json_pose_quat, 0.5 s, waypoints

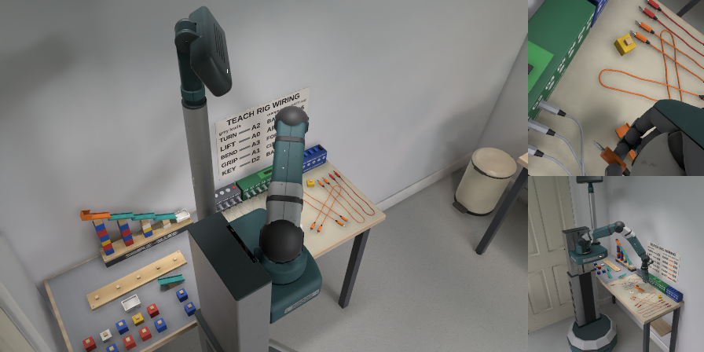R 363 432 102, -61 14 -78, 74 -27 -62, 0, tips 17 36 105, 19 56 106, 7 44 63. Base. Camera -377 -557 1449, 39 58 -71, 84 -55 1
{"arm": {"position": [0.363, 0.432, 0.102], "rotation": [0.248, -0.765, -0.553, 0.217], "gripper": 0.000, "thumb": [0.017, 0.036, 0.105], "index": [0.019, 0.056, 0.106], "middle": [0.007, 0.044, 0.063]}, "base": [0.000, 0.000, 0.000]}

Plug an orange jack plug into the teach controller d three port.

{"arm": {"position": [0.415, 0.484, 0.039], "rotation": [0.229, -0.679, -0.667, 0.203], "thumb": [0.020, 0.049, 0.098], "index": [0.022, 0.044, 0.099], "middle": [0.007, 0.045, 0.062]}}
